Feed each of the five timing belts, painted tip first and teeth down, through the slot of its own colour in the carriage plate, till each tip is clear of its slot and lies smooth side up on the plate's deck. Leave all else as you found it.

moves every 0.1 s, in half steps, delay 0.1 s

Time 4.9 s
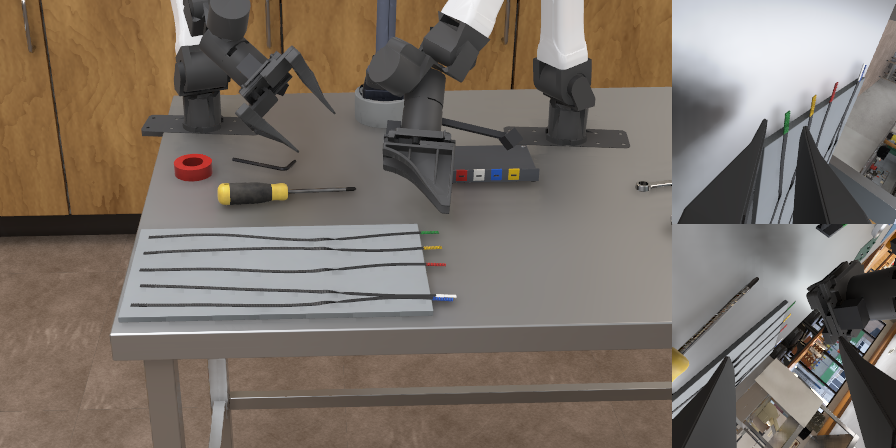C529 R492665629572543445567436538075 L534682592485560422491420440025

L492504484495506496500
hold
L498502497
hold
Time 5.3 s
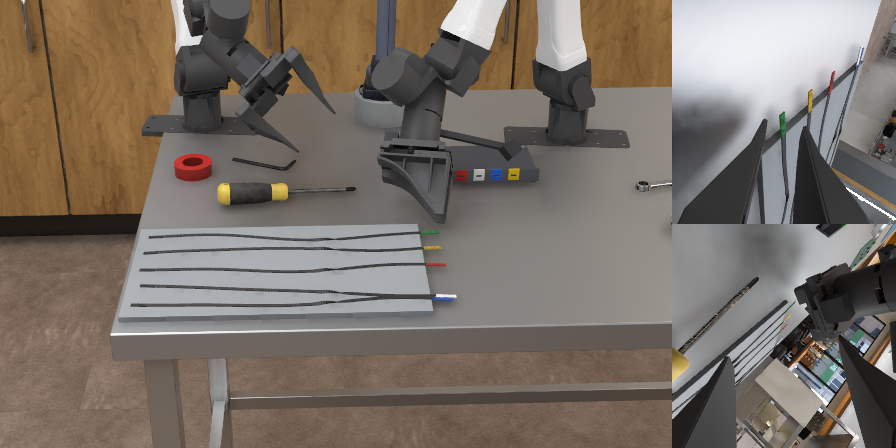C529 R492665629572543445567436538075 L533682590483558420487419444025

hold
L499506494498496501489
L496510490498492501500
L498514485498490501500
L499512479
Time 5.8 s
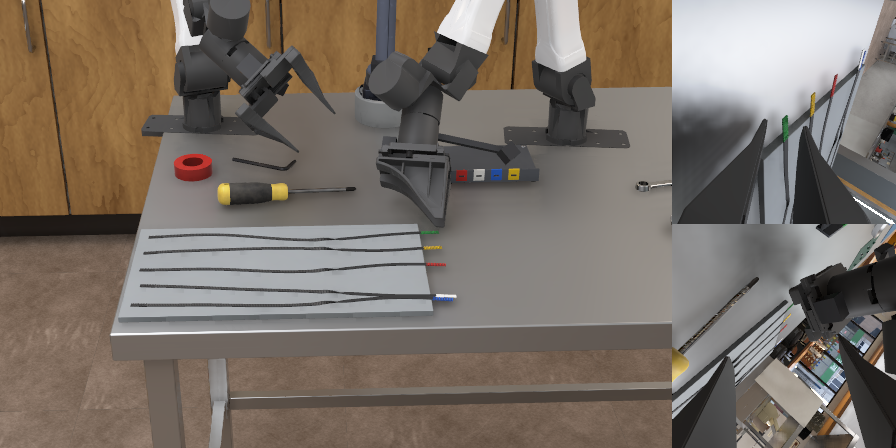C529 R492665629572543445567436538075 L532684589486558419489418443025

L494508480
L495506477
L494504480502500499500
L495502484
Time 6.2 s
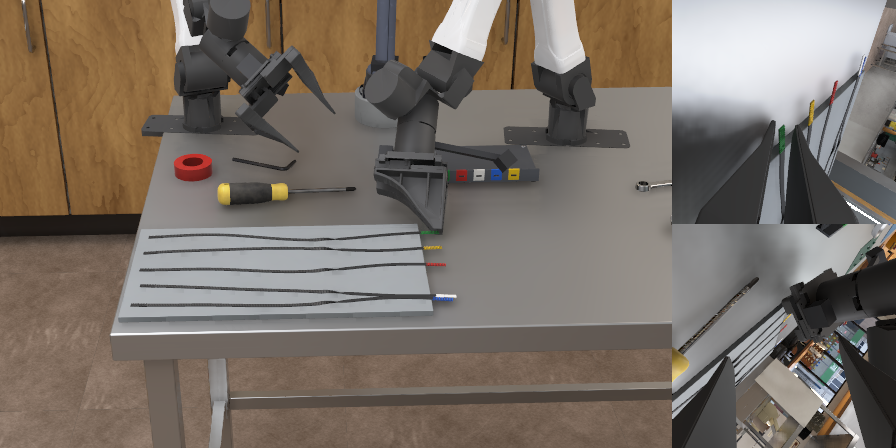C529 R492665629572543445567436538075 L532685585487557419490418444014

L495500489
L497500492
hold
hold
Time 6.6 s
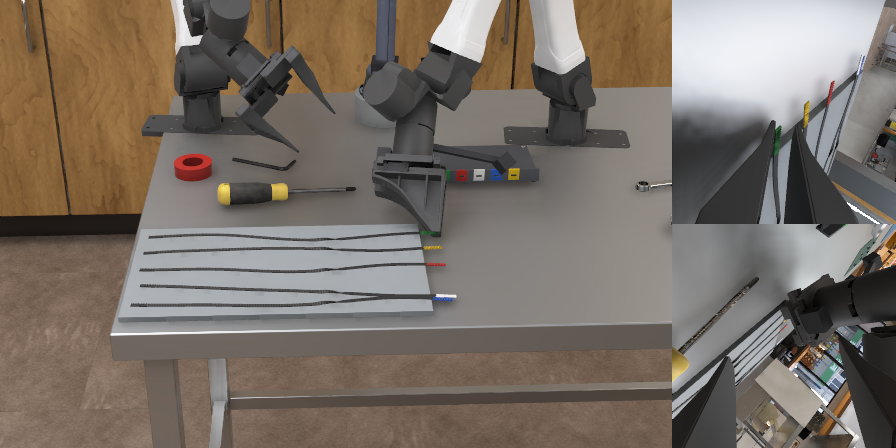C529 R492665629572543445567436538075 L531685584487557419490418443014

L501504497500500500486
hold
L499502498
hold
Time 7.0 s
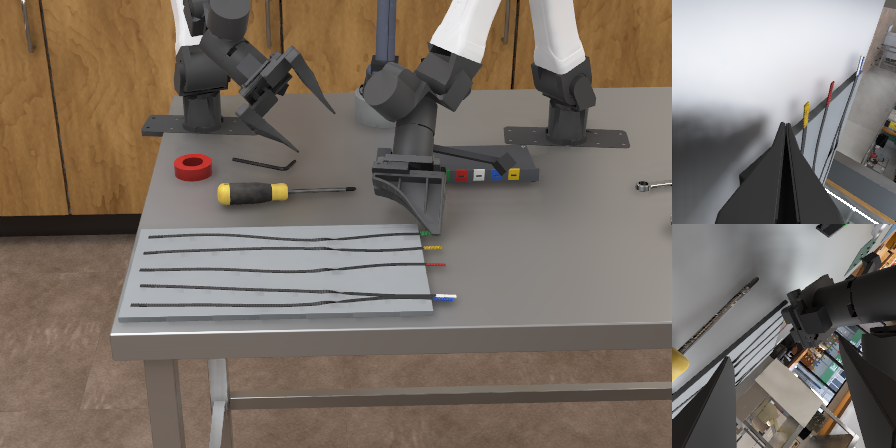C529 R492665629572543445567436538075 L531685584487557419490418444001

hold
hold
L502494499
L503486498501498502500
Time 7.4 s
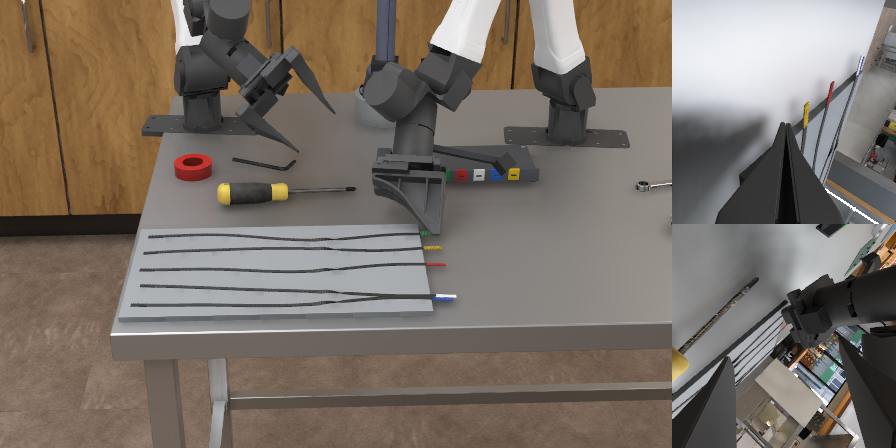C529 R492665629572543445567436538075 L531685584487557419490418444001

L509480499508492502500
L514476500520482502500
L524482504533472500500
L530490510545464500500
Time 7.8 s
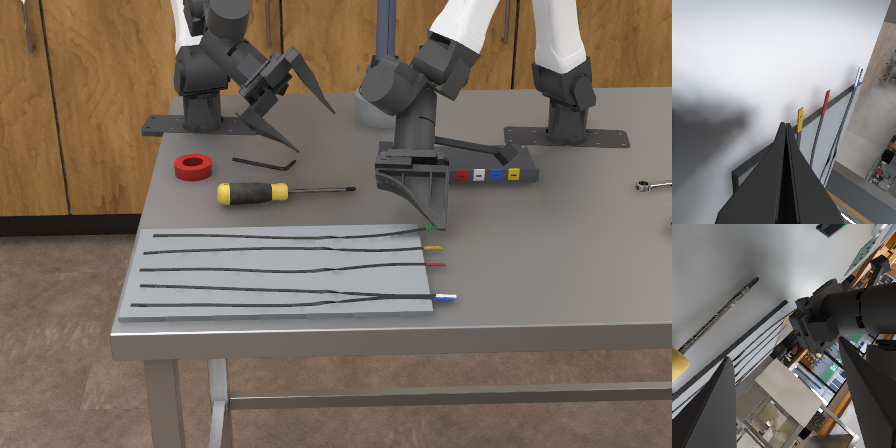C529 R492665629572543445567436538075 L533683584493564424494423436001

L534494516550458501500
L530496521553456505500
L527498528552454508500
L524500535552454512500
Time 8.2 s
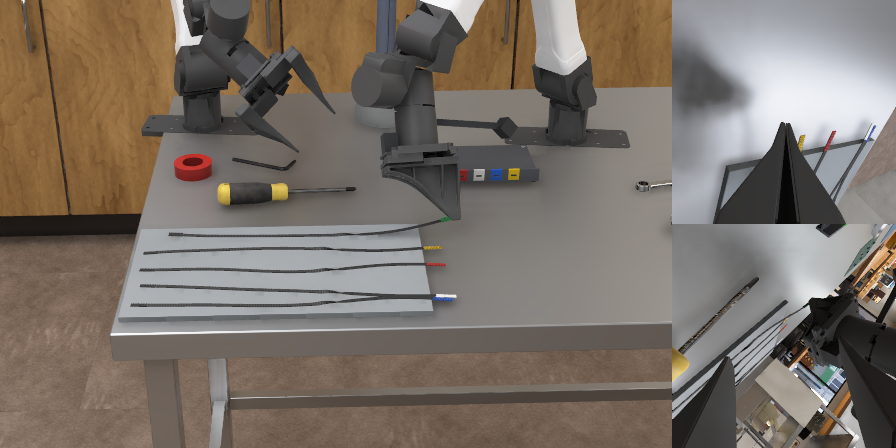C529 R492665629572543445567436538075 L539682588509587452518451415001

L517502539552456515500
L511502540549456519500
L506502539547456522500
L501502539546456525500
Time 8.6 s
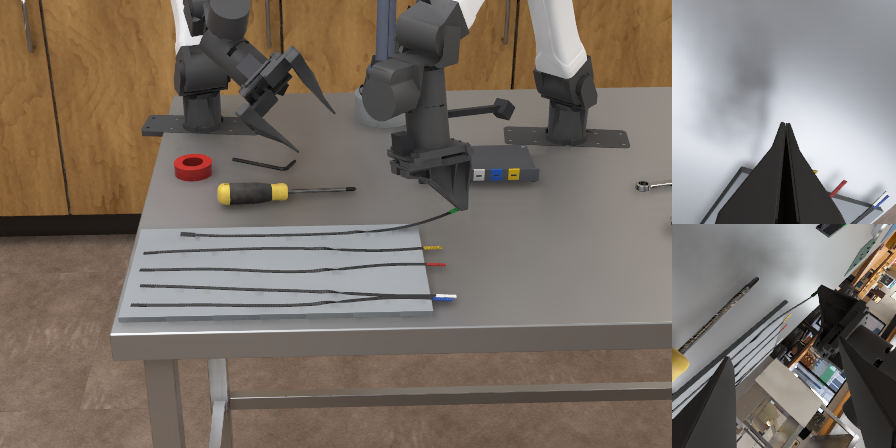C529 R492665629572543445567436538075 L542682595506599485547484413001

L499500540544456529500
L498498542540456534500
L495500536538456538500
L491502534534456540500
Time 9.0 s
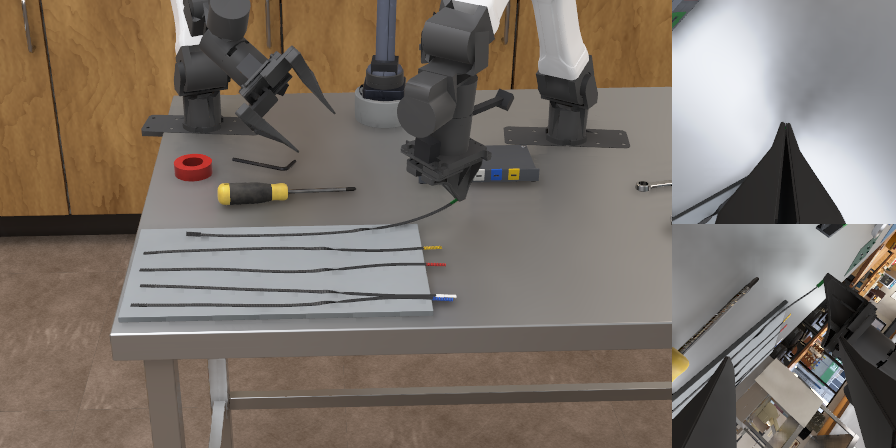C529 R492665629572543445567436538075 L541682602485598511569518430001

L489502535533456541500
L490502537529456543500
L489502535524458546500
L489502535523458547500
